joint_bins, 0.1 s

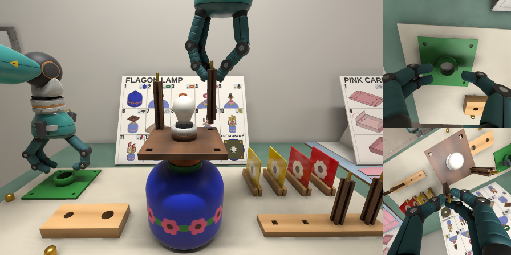R joints 109 41 -68 77 100 -95 -5, 533 -40 281, 0 8 -100, 40 91 7, 1, tips 0 -10 145, 12 13 147, -12 2 144. L joints 81 53 -68 61 -95 80 -65, 599 313 49, 0 0 -100, 0 -100 0, 48, tips 0 34 130, 12 -32 131, -12 -32 131. Torso joints 454. Base. Head 0 17. Camera 199 0 283, 96 0 -30, 0 -100 0

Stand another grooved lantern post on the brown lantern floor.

127 128 128 128 127 129 128 1 128 128 128 128 128 128 128 128 128 128 128 128 128 128 128 128 98 128 128 128 128 128 128 128 128 128 128 128 128 128 128 128
